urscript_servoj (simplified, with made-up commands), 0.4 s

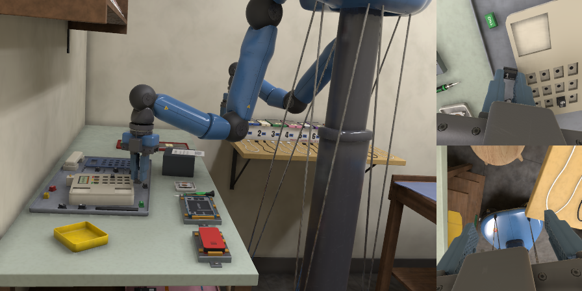R joints -17 28 86 0 -114 17, 567 -66 136, 0 0 -100, 0 -100 0, 94. L joints 86 6 106 0 -112 45, 104 597 71, 0 0 -100, 75 67 0, 16. Torso joints 751. Base. Camera -1040 1138 441, 80 -57 -21, -56 -82 8
right: servoj([-0.2987, 0.4948, 1.4959, -0.0002, -1.9909, 0.2986])
right: rq_move(0)
left: servoj([1.5062, 0.1017, 1.8561, -0.0034, -1.9546, 0.7918])
left: rq_move(211)
set_torso([0.751])
set_base([0.000, 0.000, 0.0000])

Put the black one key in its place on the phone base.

right: servoj([-0.2977, 0.4943, 1.4967, 0.0004, -1.9911, 0.2978])
left: servoj([1.4353, 0.2500, 1.6704, 0.0019, -1.9234, 0.1114])
left: rq_move(221)
set_base([0.000, 0.000, 0.0003])
